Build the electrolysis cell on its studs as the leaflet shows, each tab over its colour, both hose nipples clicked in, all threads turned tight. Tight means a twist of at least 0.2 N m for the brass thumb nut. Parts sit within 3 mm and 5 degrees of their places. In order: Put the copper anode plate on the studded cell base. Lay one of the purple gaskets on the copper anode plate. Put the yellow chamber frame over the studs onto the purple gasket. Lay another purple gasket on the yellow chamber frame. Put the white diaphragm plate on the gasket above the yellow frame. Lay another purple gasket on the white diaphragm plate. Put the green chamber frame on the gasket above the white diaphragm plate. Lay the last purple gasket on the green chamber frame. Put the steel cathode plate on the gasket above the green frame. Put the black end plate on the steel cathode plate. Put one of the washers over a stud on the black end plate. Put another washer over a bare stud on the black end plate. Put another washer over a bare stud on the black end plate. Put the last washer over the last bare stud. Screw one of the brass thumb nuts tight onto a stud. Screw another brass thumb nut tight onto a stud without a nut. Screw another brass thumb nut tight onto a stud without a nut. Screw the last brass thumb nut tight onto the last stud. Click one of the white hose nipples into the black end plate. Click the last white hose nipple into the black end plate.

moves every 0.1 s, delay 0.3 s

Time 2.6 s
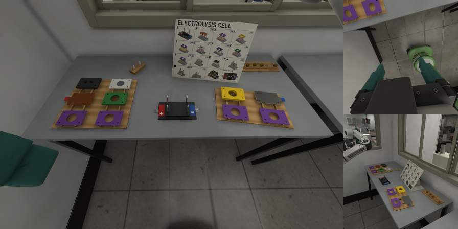C558 R457531257500600500600500496094e527498291

hold
B501501500
B505504500
B510507500
B514510500
B518514500
B522517500
B527520500
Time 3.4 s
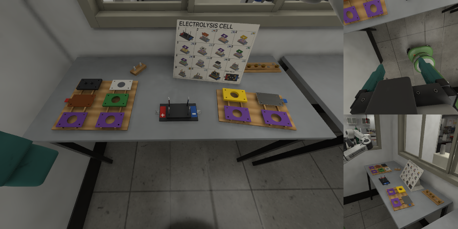C559 R459526255500600500600500498094e529493289

B530523500
B533525500
B535527500
B537528500
B538529500
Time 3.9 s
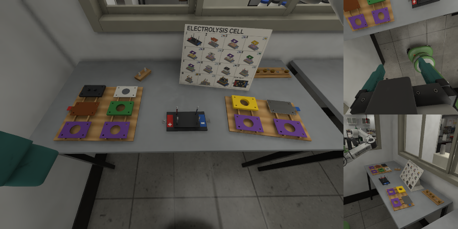C559 R459531256500600500600500497094e531497289

B539530501
B539530501
R500500500 B538529500
B537528500
B535526500
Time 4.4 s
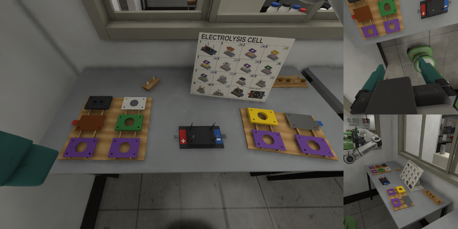C558 R457527254500600500600500497094e529494288

B533525500
B530523500
B527520500
B523517500
B519514500
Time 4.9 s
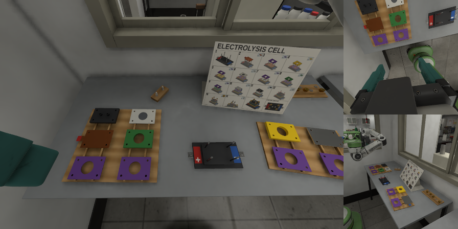C558 R460529256500600500600500495094e532496288

B515511500
B510508500
hold
hold
hold
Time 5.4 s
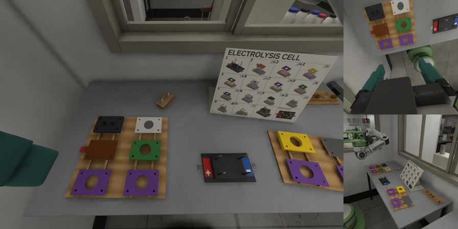C559 R455532258500600500600500497094e526498292

hold
R496511503500505500500
R492523507500512500500
R487535511500517500500
R485541513500521500500
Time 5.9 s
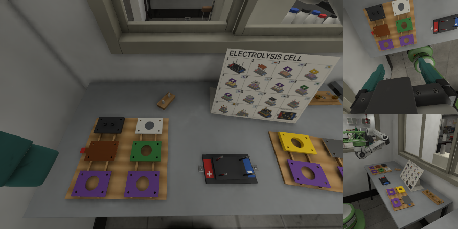C558 R459529254500600500600500497094e529496290

R483546514500523500500
R483547515500524500500
R483547515500524501500
R483546515501523501500
R483546514501523500500
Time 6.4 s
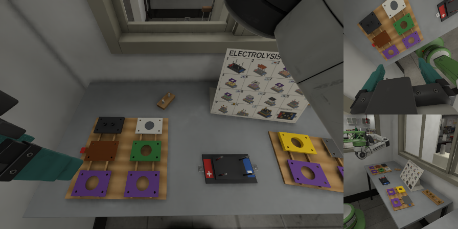C558 R451551260501600500592499462094e527504292

R482546514500524500500
R483547515500524501500
R483547514500523501500
R483546514500523501500
R482546515501523500500
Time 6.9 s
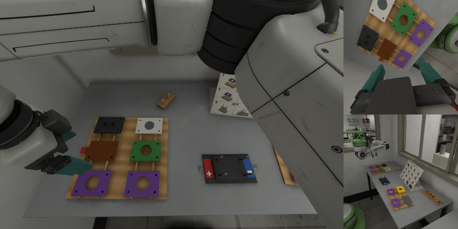C558 R442576269501600500566499425094e521516292

R483546515501524500500
R483546514500523501500
R483545514500522501500
R484542513501521500500
R488533510501515500500
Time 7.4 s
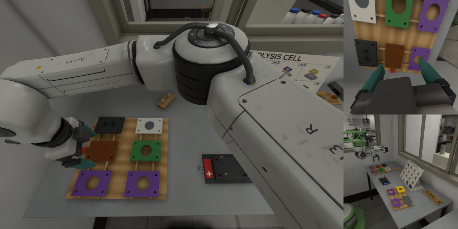C558 R433602276501600500527500404094e514530290

R492522507500508501500
R495511504
hold
R500499500
hold
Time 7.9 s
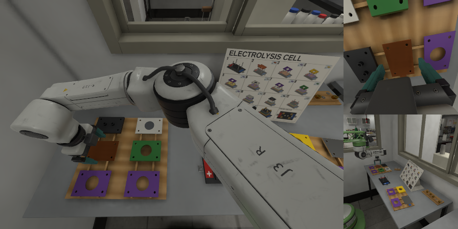C558 R426620282500600499500499400094e506541286

hold
hold
hold
R499498500
hold
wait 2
